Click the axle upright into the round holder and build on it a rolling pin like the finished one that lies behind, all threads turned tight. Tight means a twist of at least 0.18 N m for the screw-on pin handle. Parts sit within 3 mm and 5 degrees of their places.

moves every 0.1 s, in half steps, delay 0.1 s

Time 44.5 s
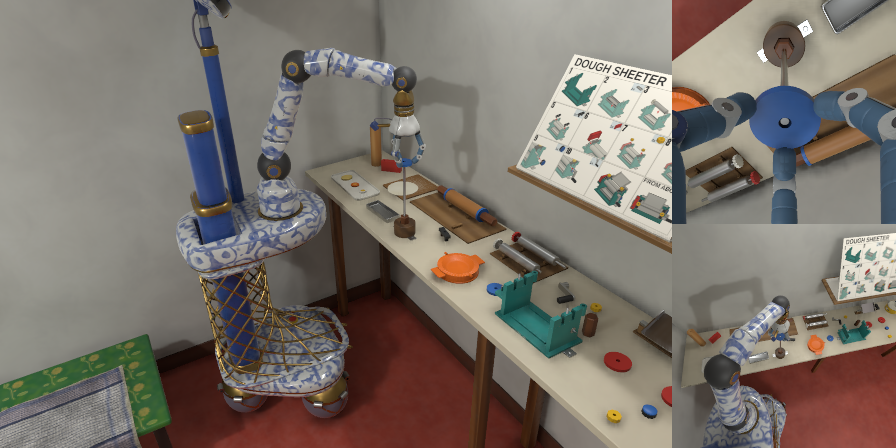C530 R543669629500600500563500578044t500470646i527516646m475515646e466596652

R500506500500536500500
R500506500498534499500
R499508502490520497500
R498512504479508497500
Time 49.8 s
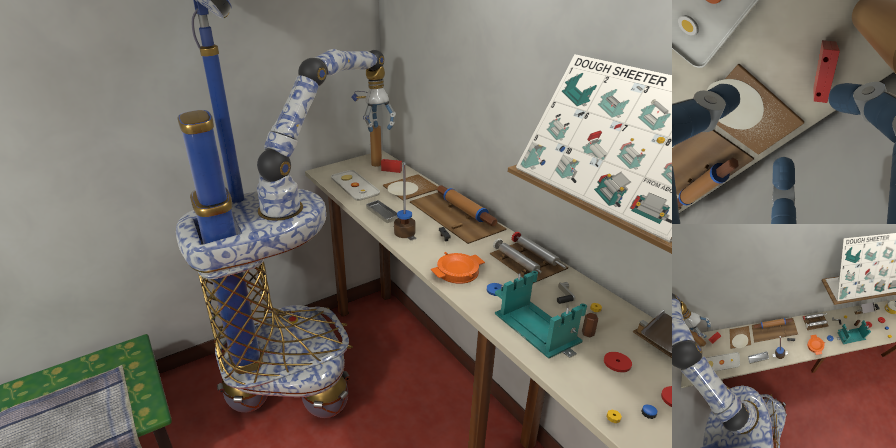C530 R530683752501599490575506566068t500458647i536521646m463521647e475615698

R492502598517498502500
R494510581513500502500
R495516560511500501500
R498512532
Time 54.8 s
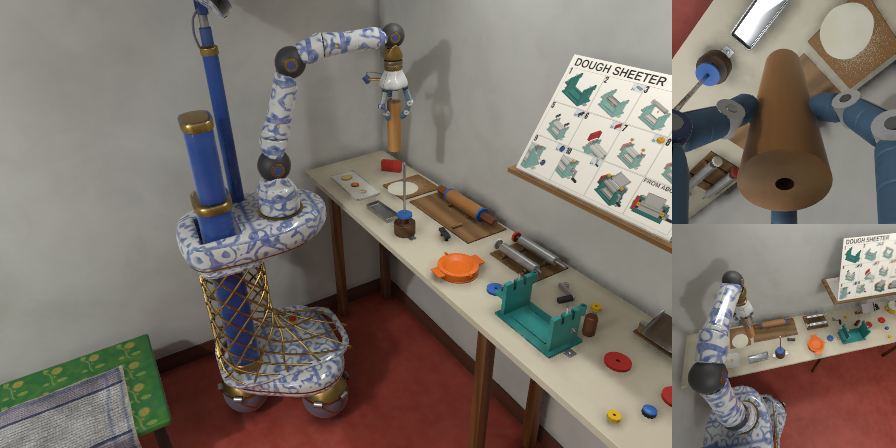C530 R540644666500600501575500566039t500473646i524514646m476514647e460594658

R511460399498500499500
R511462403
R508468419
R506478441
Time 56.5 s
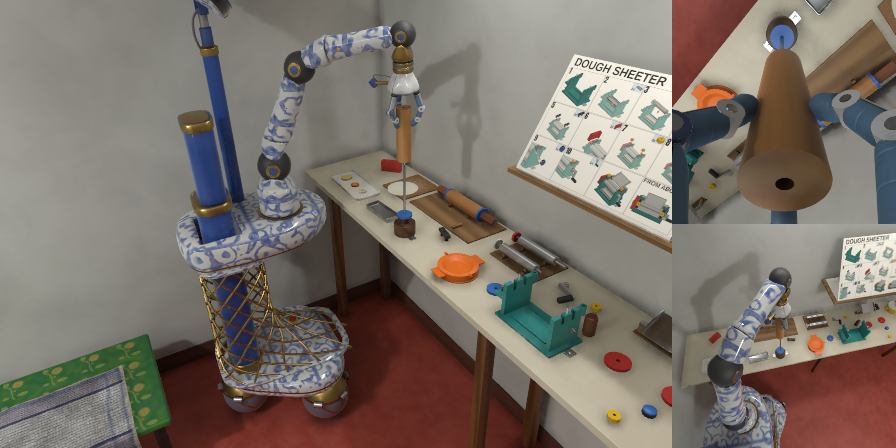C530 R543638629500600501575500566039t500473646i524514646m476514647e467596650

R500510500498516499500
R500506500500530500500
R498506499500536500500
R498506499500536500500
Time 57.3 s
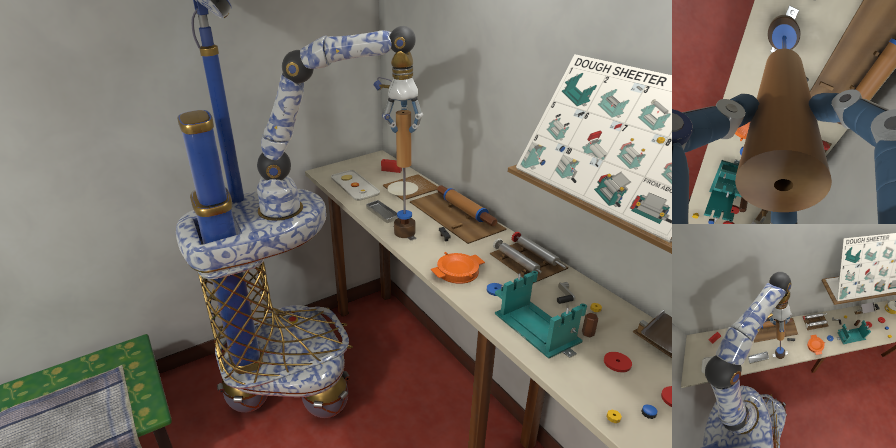C530 R543642629500600500595500531039t500472646i524513646m476514647e467596651

hold
hold
R500528500
R500560500
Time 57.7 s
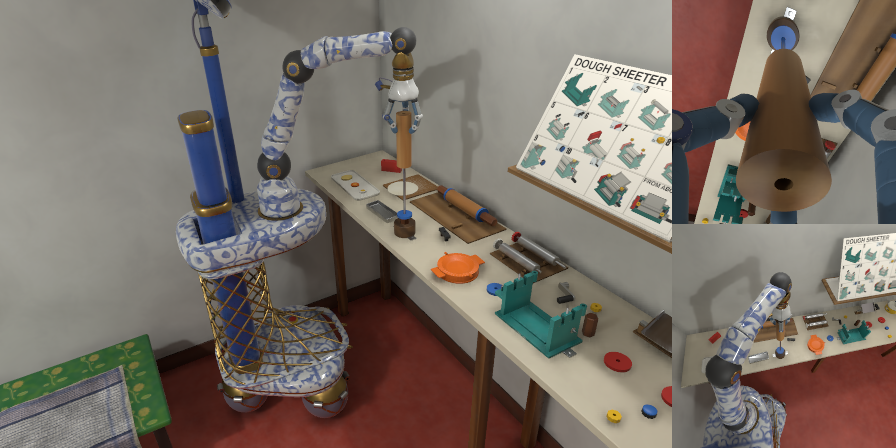C530 R543643629500600500595500531039t500472646i524513646m476514647e466596651

R500576500
R500584500
R500590500
R500590500e506502510
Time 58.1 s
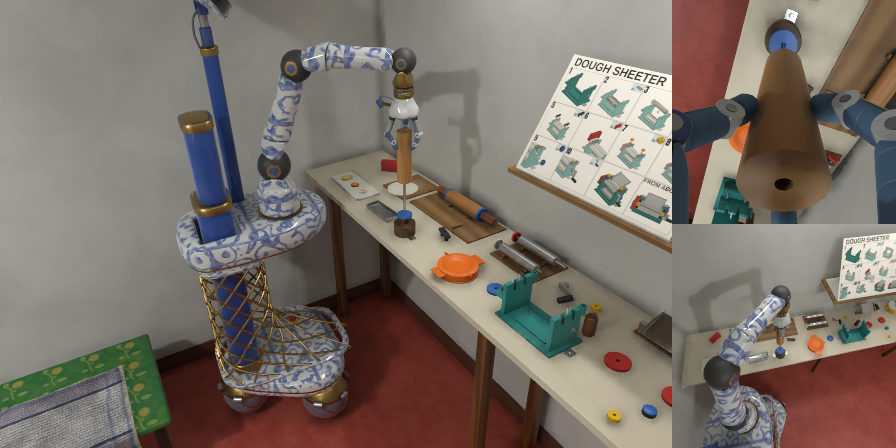C530 R543663629500600500595500531039t500472646i524514646m476514647e465596652

R500584500498502499500
R500578500
R498560499
R500540500
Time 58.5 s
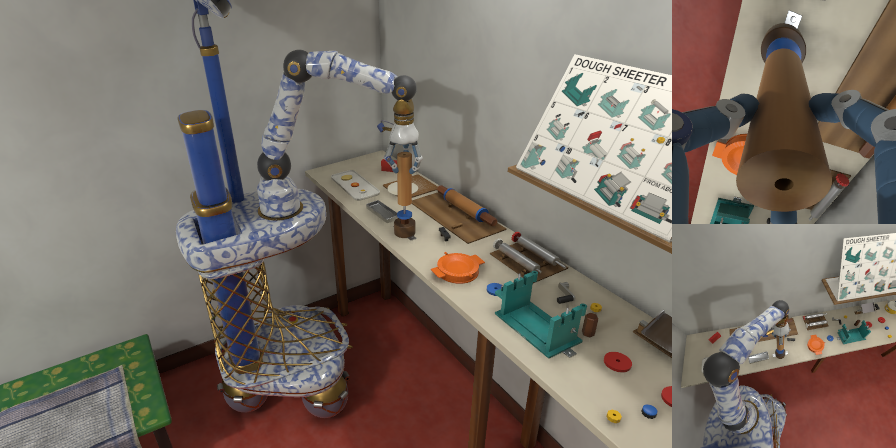C530 R543679629500600500595500530039t500472646i524514646m476514647e468597653

R500528500
R500522500
R500510500
hold
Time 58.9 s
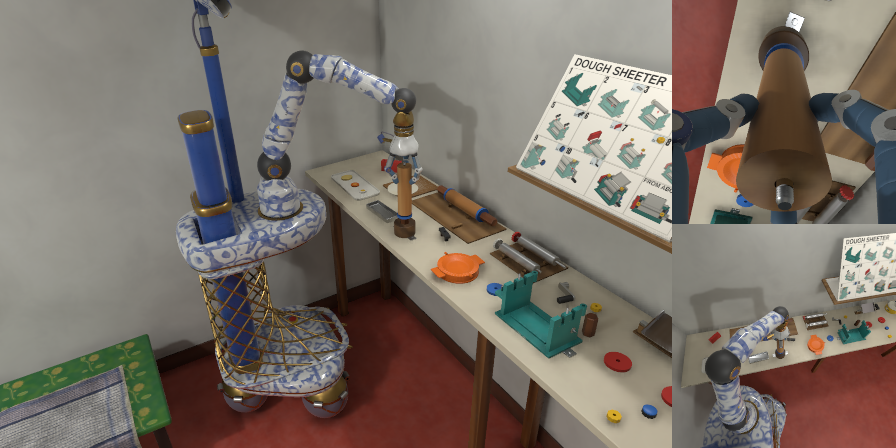C530 R543686629500600500595500530039t500472646i524514646m476514647e469597653

hold
Rt500510497i488494495m512491495
R500492500t500503499i496498499m504497499
R500472500t500499500i501500500m499500500
R500450500t500499500i501501500m499501500
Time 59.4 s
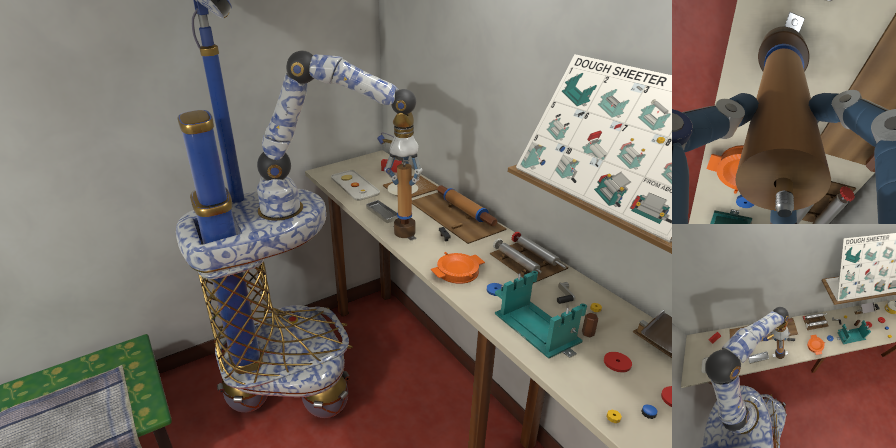C530 R543683629500600500595500530041t500471647i525514647m475514647e468597653

R500430500t500499500i501501500m499501500
R498420499t500498500i502501500m498501500
R497416501502498501500t500494500i505503500m495503500
R497422505t500491500i507504500m492505500
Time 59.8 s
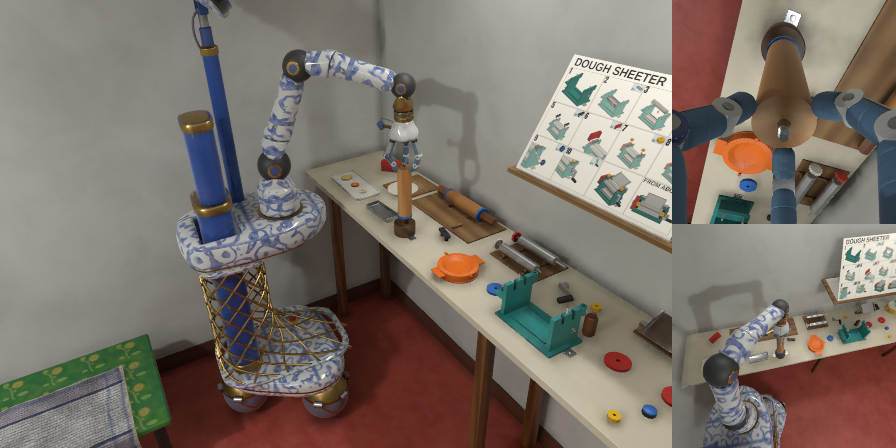C530 R543669629500600500595500530045t500469647i527515647m473515647e465596653

R496442513501496498500
R493460519501494498500
R494480513i502501500m499501499
R500494504500498500500i501501500
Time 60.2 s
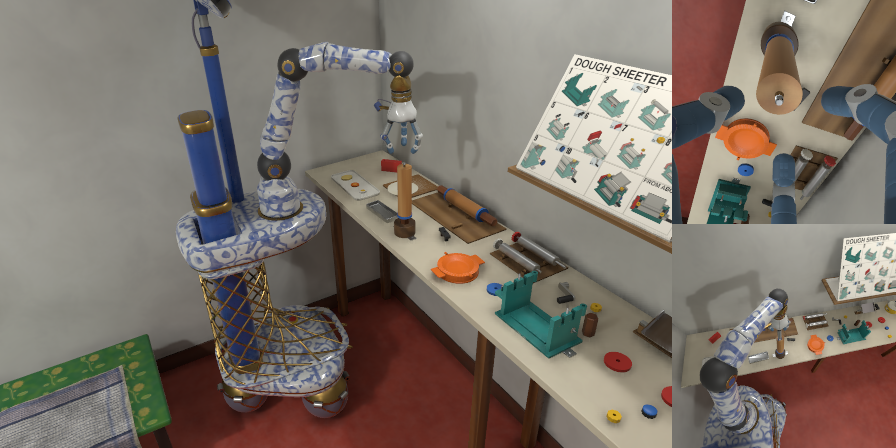C530 R542657632501600501594499533061t500461647i533519647m466519647e462595653

hold
hold
hold
B500497500
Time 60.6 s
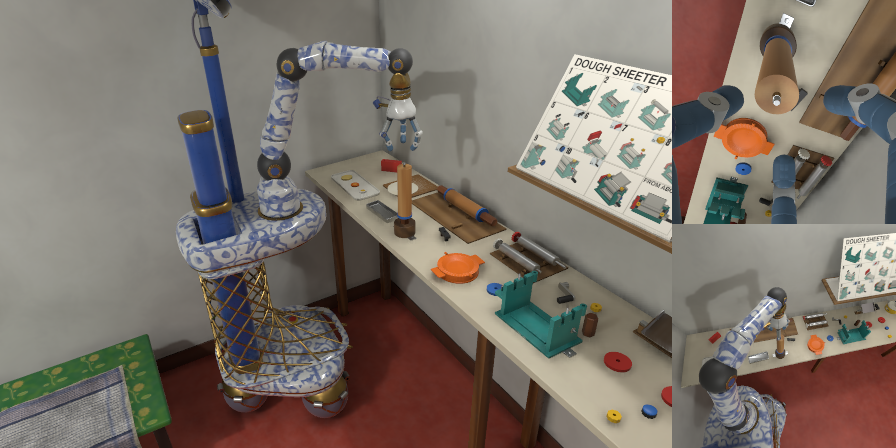C530 R542657632501600500594499534062t500461647i534519647m467519646e462595653

B500492500
B500486500
B500480500
B500475500
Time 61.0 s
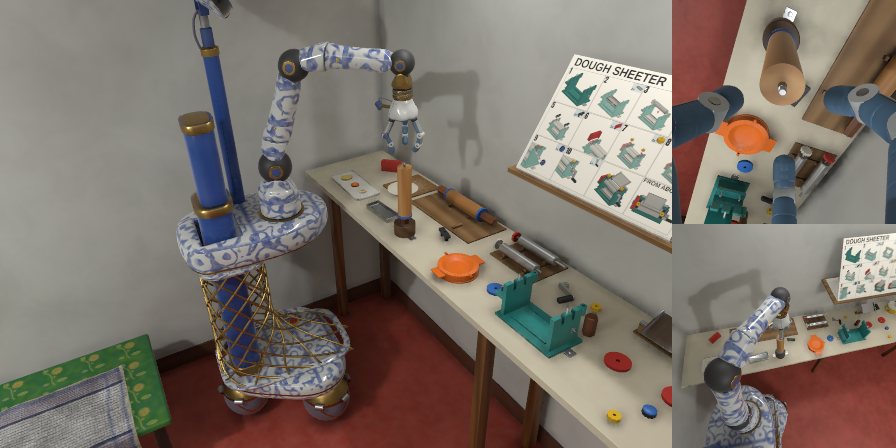C530 R544657627501600500594499534062t500461647i534519647m467519646e464595647

B500470500
B500466500
B500461501
B501456501
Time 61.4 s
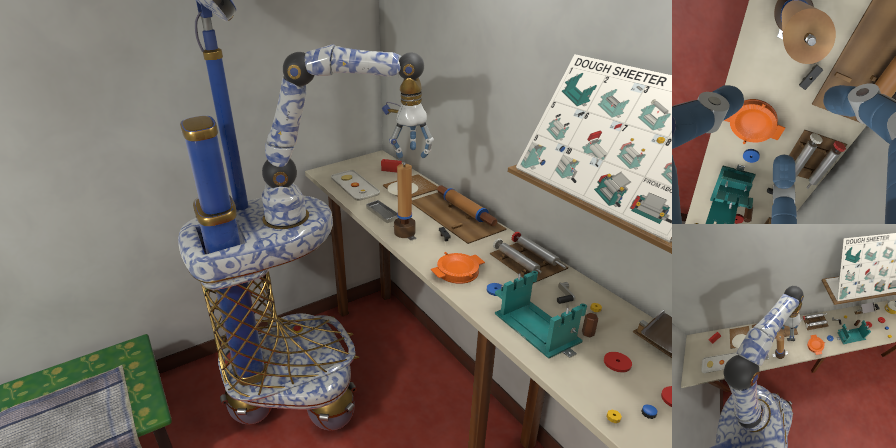C530 R551657611501600500594499534062t500461647i534519647m467519646e470595634

B501452500
B500450500
B500447500
B500445500
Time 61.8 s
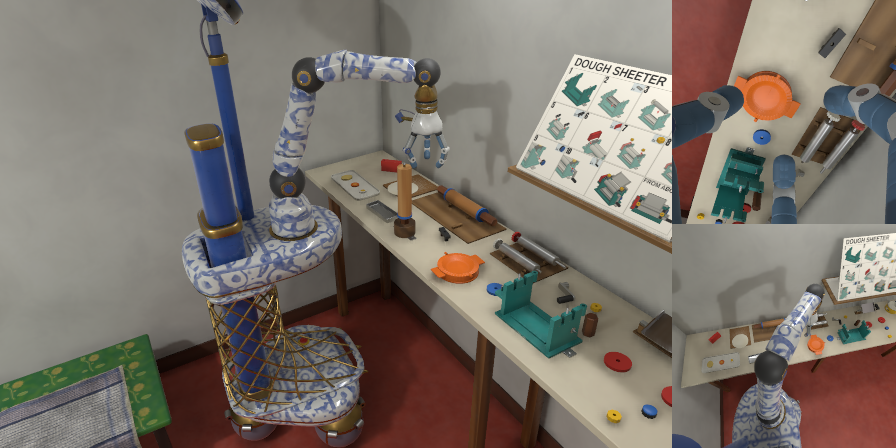C530 R559657590501600500594498534062t500461647i534519647m467519646e478595614

B501443500
B501442501
B500442501
B500442500
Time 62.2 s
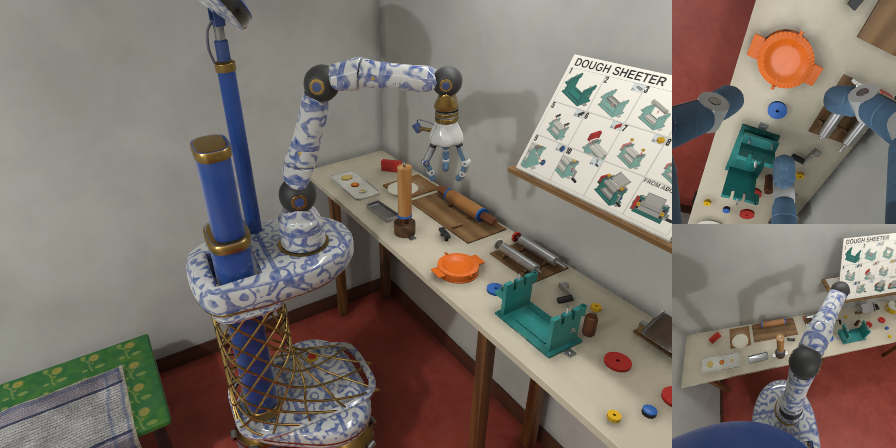C530 R568657570501600500594499534062t500461647i534519647m467519646e488595590

B500442500
B500443500
B500445500
B501448500
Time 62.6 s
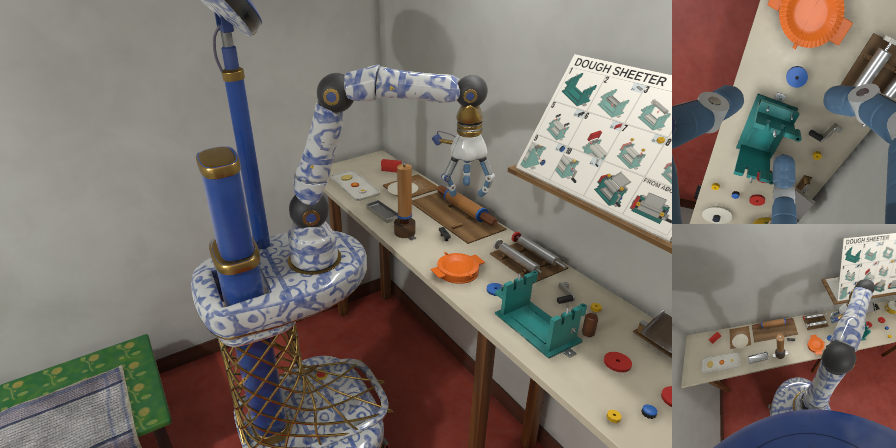C530 R579657544501600501594499534062t500461647i534519647m467519646e498595567

B501451501
B500454501
B500457500
B500461500
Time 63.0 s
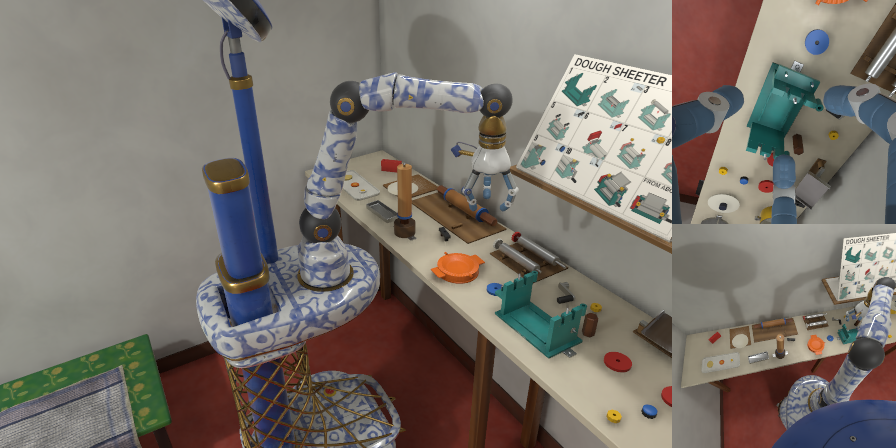C530 R586657526501600501594499534062t500461647i534519647m467519646e506595548

B500466500
B500471500
B500477500
B500482500
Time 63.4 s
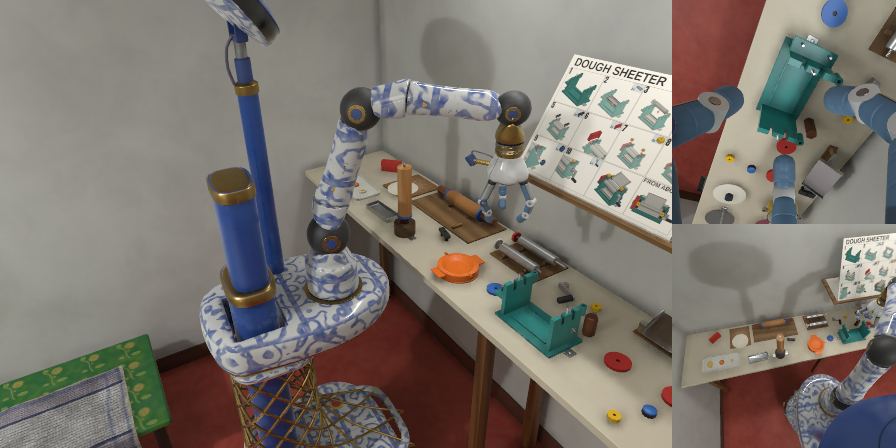C530 R591657515501600501594499534062t500461647i534519647m467519646e511595536

B500487500
B500493500
hold
hold
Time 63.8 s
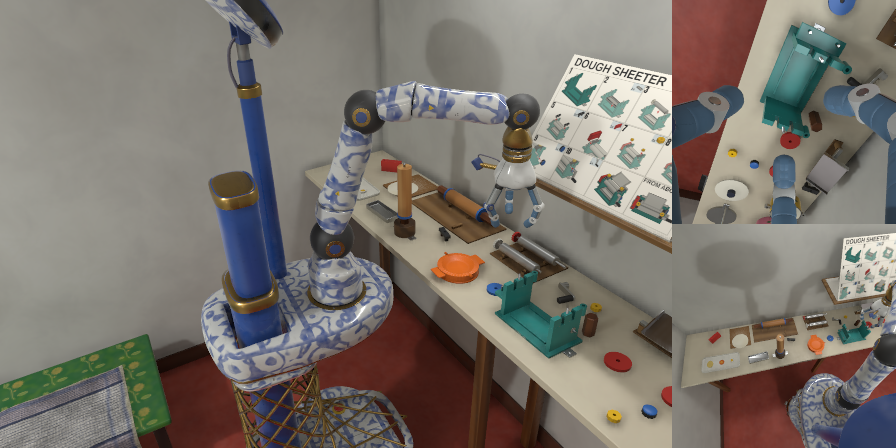C530 R592657513501600501594499534062t500461647i534519647m467519646e512595533

hold
hold
hold
R499524520501494498500
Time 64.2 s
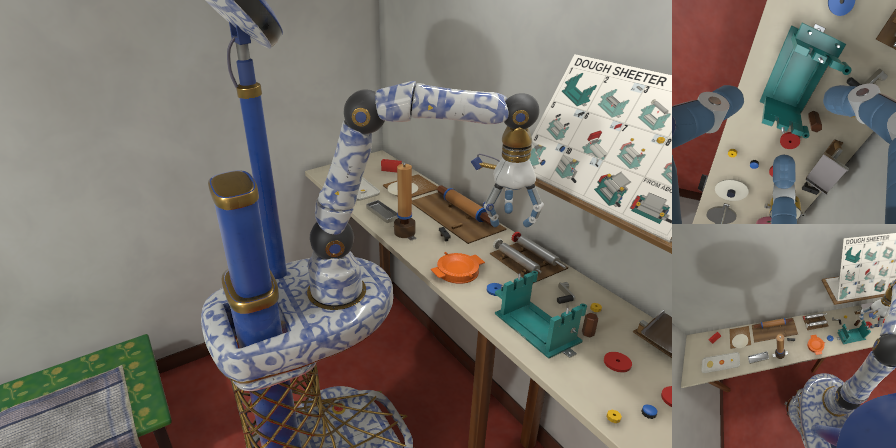C530 R592657513502600501594498535062t500461647i534519647m467519646e512595533

R498552539502490496500
R497570552503486495500
R499578555502482492500
R501586556502482492500
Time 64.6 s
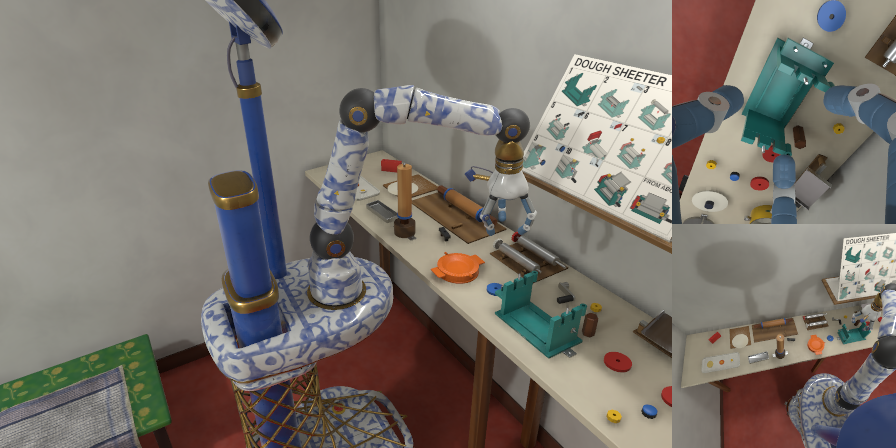C530 R592674525506600502589494545062t500461647i534519647m467520646e509594534

R503590553504482493500
R506592547503482490500
R507592544503482490500
R507592544502482492500
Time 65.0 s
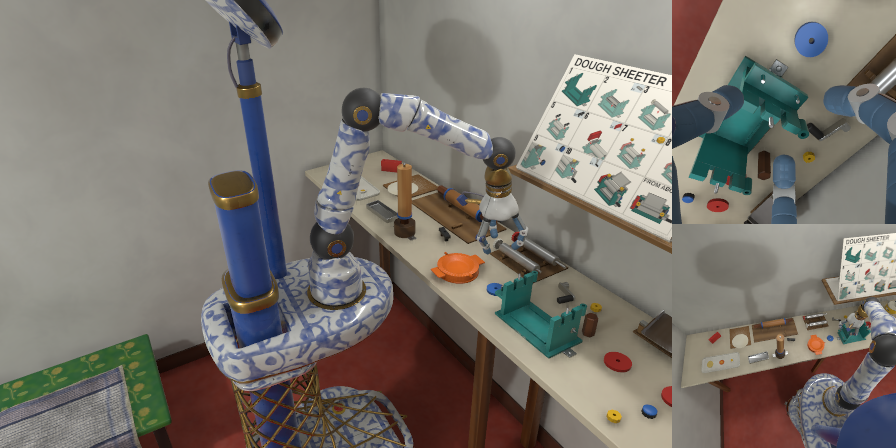C530 R593692534511599505582488556062t500461647i533519647m467520646e512595537

R510594543502482492500
R509594540502484492500
R508590533501486494500
R509574522
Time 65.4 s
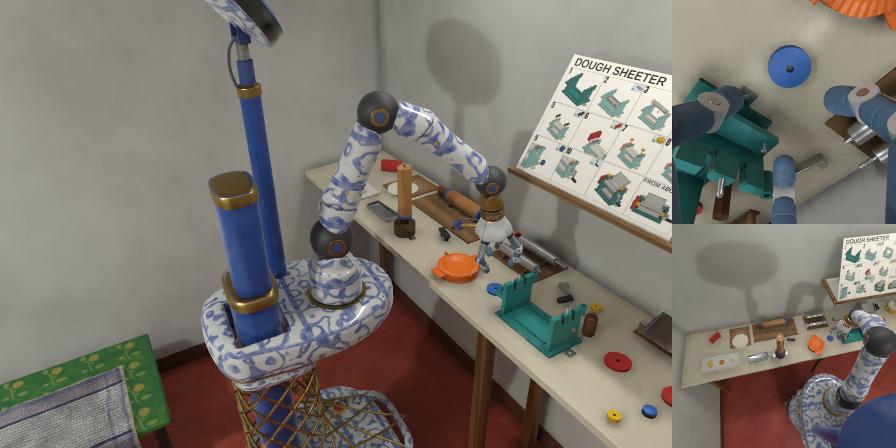C530 R595712543515599507574484565062t500461647i533519647m467520646e522599540

R508556511501498498500
R505530503
R503508499501500498500
hold
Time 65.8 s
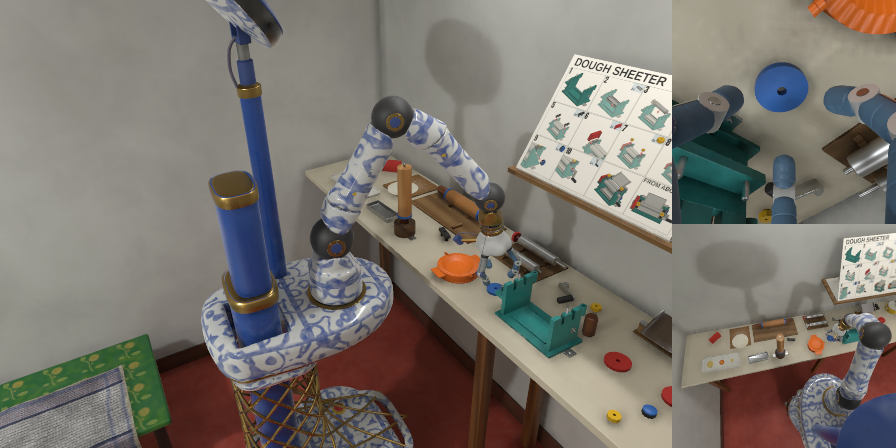C530 R596720544515599508573483566062t500461647i534519647m467520646e528602541

hold
R500500500
R500504500t500501500i499499500
R504522502498500504500m501499500
R509540504496500509500
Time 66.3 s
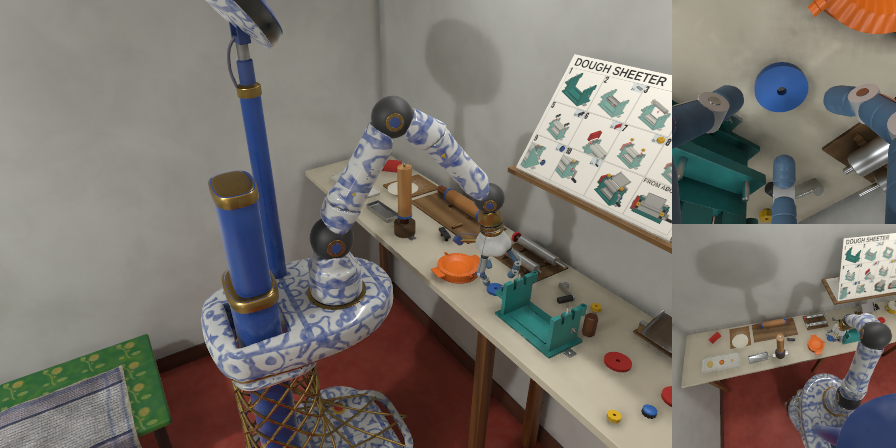C530 R596721544515599508574484566061t500461647i533519647m467520646e529603541

R508542506495500511500
R505534503495500511500
R502526501495500511500
R502522501495500511500
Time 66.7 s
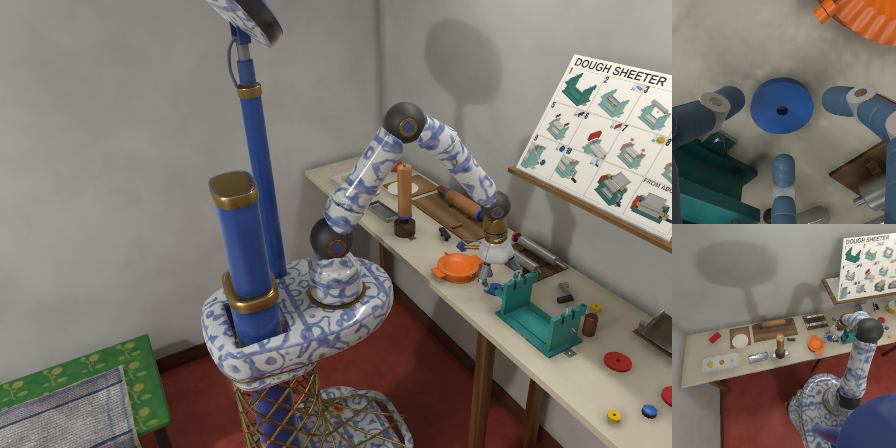C530 R597729545507600504575492566060t500462647i533519647m467519646e537608545

R502518501496500509500
R502516501496500509500
hold
hold
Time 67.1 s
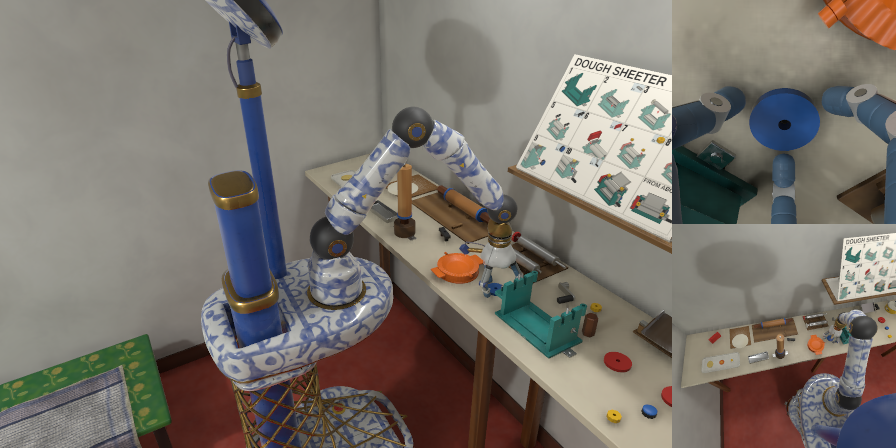C530 R598732545500600500575500566059t500462647i533518646m467518646e541611547

Ri500501500
Rm500501500
Rt500503500i498499500m502499500
Rt500505500i496498500m504498500
hold
Rt500505500i496498500m504498500
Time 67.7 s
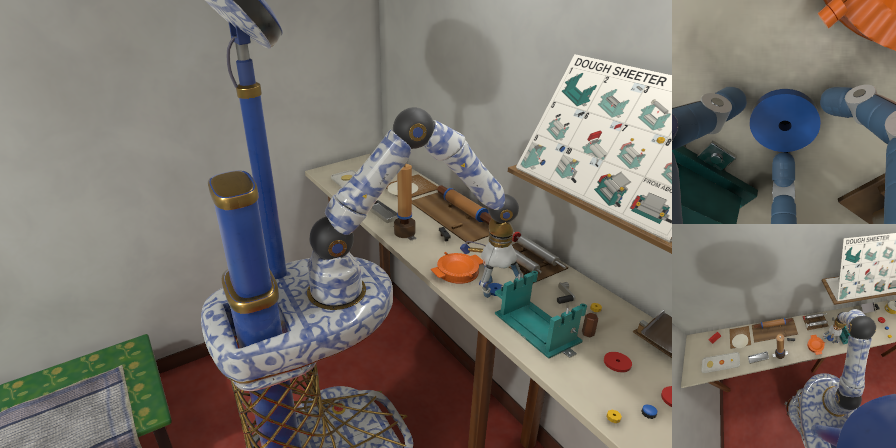C530 R597732545499600500575501566055t500463647i530517646m470517646e541611547

Rt500505500i496498501m504498501
Rt500505500
Rt500506500i496498500m504498500
Rt500505500i495498500m505498500
